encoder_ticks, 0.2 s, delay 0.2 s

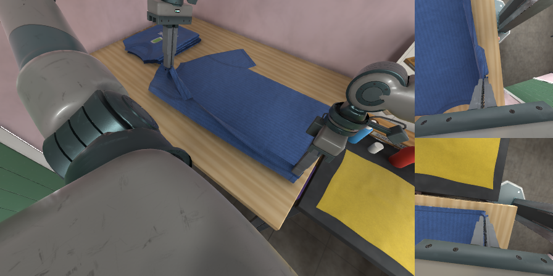R joints 97 7 -98 108 -74 81 -4, 421 67 67, -20 -4 -98, -96 -20 20, 4. L joints 24 102 -18 113 111 -106 -58, 324 569 171, -29 -6 -95, -93 -20 30, 3. Torso joints 606. Base. Head 53 56. Camera 98 60 520, 34 45 -83, 79 -61 0
3157,2127,931,3279,1210,2969,2007,4,2317,3207,1844,3334,3315,840,1392,3,606,0,0,2048,2646,2681

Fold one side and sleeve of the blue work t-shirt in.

3137,2120,935,3201,1258,3002,1941,1,2019,3218,2092,3256,3311,876,1359,3,607,0,0,2048,2646,2681
